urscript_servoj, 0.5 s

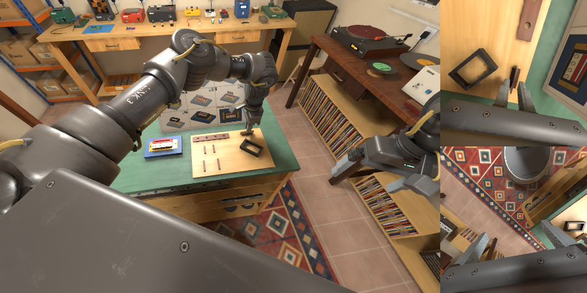R joints 116 39 -94 136 -84 23 -173, 390 -238 236, 0 0 -100, 0 100 0, 110. L joints 94 -1 -119 56 -68 19 89, 627 82 49, 0 0 -100, 87 49 0, 18. Torso joints 747. Base. Head 21 54. Camera 119 26 593, 55 21 -81, 35 -94 0
servoj([2.0259, 0.6859, -1.6464, 2.3762, -1.4616, 0.3969, -3.0115]) # right
rq_move(0) # right
servoj([1.6423, -0.0189, -2.0716, 0.9800, -1.1821, 0.3339, 1.5538]) # left
rq_move(214) # left
set_torso([0.747])
set_base([0.000, 0.000, 0.0000])
set_head([0.3602, 0.9451])

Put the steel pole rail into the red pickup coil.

servoj([2.0261, 0.6869, -1.6461, 2.3774, -1.4615, 0.3970, -3.0111]) # right
servoj([1.6183, -0.0246, -2.0786, 0.9615, -1.1684, 0.3232, 1.5474]) # left
